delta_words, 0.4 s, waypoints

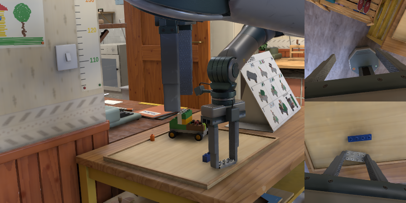R 187 389 1022, 0 100 0, 82 0 57, 63. L 42 122 638, 0 100 0, 24 0 97, 128. Base. Camera 1212, -1 20 98, 100 5 0

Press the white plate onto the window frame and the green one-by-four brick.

R left 1 up 41 away 3 ccw 2 close 13 L right 0 tipaway 0 B500500500
